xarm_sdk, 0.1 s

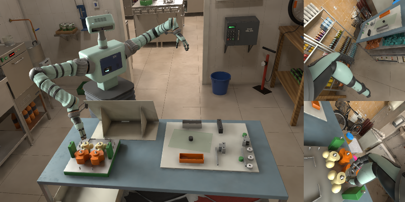R 465 -505 147, 0 0 -100, 93 -36 0, 23, tips 13 22 105, 20 57 105, 5 57 105. L 360 471 330, 0 0 -100, -100 0 0, 81, tips 13 10 103, 18 -89 104, 3 -89 105. Base. Camera 1546 -913 1003, -64 56 -53, 69 72 -9
right.set_servo_cartesian([464.7, -504.7, 146.7, -179.8, 0.0, 68.7])
right.set_gripper_position(238)
right.move_thumb(13.1, 22.1, 104.6)
right.move_index(20.1, 57.4, 105.3)
right.move_middle(5.2, 57.1, 105.1)
left.set_servo_cartesian([359.6, 471.3, 329.6, -179.8, -0.1, -90.0])
left.set_gripper_position(850)
left.move_thumb(12.7, 10.3, 103.3)
left.move_index(17.8, -89.0, 104.3)
left.move_middle(3.4, -89.5, 105.3)
base.move(0.0, 0.0, 0.0)

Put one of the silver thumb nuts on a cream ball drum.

right.set_servo_cartesian([463.6, -503.4, 130.8, -179.8, 0.0, 68.7])
right.set_gripper_position(81)
right.move_thumb(13.9, 32.9, 101.8)
right.move_index(19.3, 52.0, 104.2)
right.move_middle(5.1, 52.0, 103.2)
left.set_servo_cartesian([359.6, 471.1, 329.7, -179.8, -0.1, -90.0])
left.move_thumb(12.7, 10.2, 103.3)
base.move(-0.1, -0.1, 0.0)
